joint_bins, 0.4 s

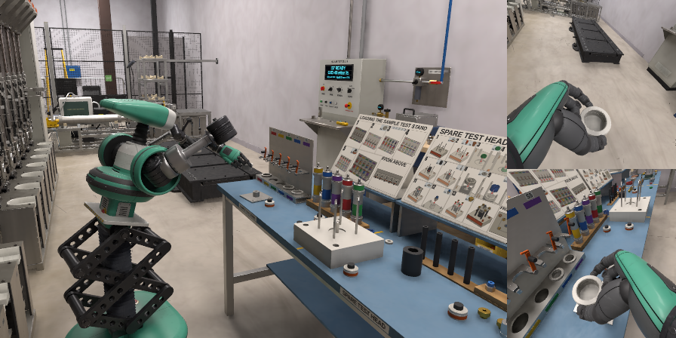R joints 144 27 -116 113 -108 107 6, 579 -147 963, 73 -6 -68, -8 -100 0, 35, tips 14 12 125, 14 79 125, 6 45 63, -10 43 56, -22 41 51. L joints 53 63 -16 118 26 -94 119, 615 398 953, 72 -13 -68, -17 -99 1, 35, tips 15 -12 124, 15 -79 125, 6 -45 63, -10 -43 56, -22 -42 51. Torso joints 119. Base. Camera -519 -1612 1407, 60 76 -25, 79 -61 0

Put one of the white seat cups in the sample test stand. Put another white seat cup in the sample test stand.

109 118 117 93 109 107 115 53 128 128 128 128 128 128 128 128 128 128 128 128 128 128 128 128 128 128 128 128 128 128 52 128 128 128 128 128 128 128 128 128 128 128 128 128 128 128 128 128 128 128
